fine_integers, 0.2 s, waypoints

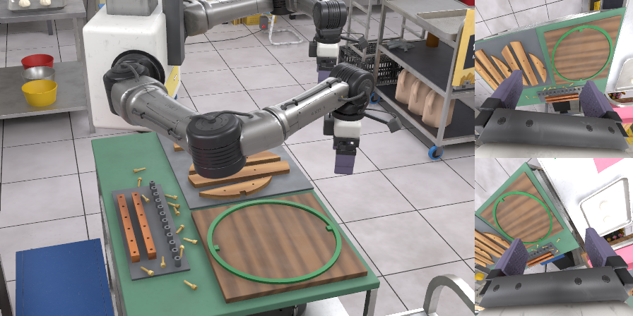R 533 -320 1282, 0 0 -100, 0 -100 0, 94. L 500 112 1289, 0 0 -100, 1 -100 0, 94. Base. Camera 413 -1538 1982, -8 86 -51, 99 10 1
53297,-32044,128154,31407,7,17,9400,49959,11206,128859,31412,170,11,9400,0,0,0

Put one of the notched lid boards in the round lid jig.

53201,-31972,128177,31409,6,10,9400,47669,13991,125859,31413,3,-3,7000,6,13,-7
